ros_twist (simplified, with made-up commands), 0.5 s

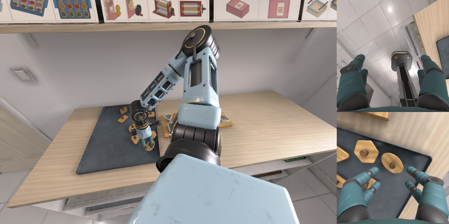R 306 -356 61, 0 0 -100, -72 70 0, 56, tips 18 -37 131, 19 36 131, -19 36 131, -19 -36 131. L 545 190 312, 0 0 -100, 0 -100 0, 112, tips 19 66 131, 19 -66 131, -19 -66 131, -19 66 131. Base. Head -70 42. Camera 82 -80 578, 25 -70 -67, -94 -34 0

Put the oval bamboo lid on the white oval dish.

right_twist: {linear: {x: 0.003, y: -0.002, z: -0.046}, angular: {x: 0.00, y: 0.00, z: 0.02}}
right_gripper: {position: 0.031}
right_thumb: {thumb_x: -0.001, thumb_y: 0.027, thumb_z: 0.000}
right_index: {index_x: 0.000, index_y: -0.025, index_z: 0.000}
right_middle: {middle_x: 0.000, middle_y: -0.026, middle_z: 0.000}
right_ring: {ring_x: 0.000, ring_y: 0.024, ring_z: 0.000}
left_twist: {linear: {x: 0.000, y: 0.000, z: 0.000}, angular: {x: 0.00, y: 0.00, z: 0.00}}
left_gripper: {position: 0.112}
left_thumb: {thumb_x: 0.000, thumb_y: 0.000, thumb_z: 0.000}
left_index: {index_x: 0.000, index_y: 0.000, index_z: 0.000}
left_middle: {middle_x: 0.000, middle_y: 0.000, middle_z: 0.000}
left_ring: {ring_x: 0.000, ring_y: 0.000, ring_z: 0.000}
cmd_vel: {linear: {x: 0.000, y: 0.000}, angular: {z: 0.000}}
head: {pan: 0.00, tilt: 0.00}
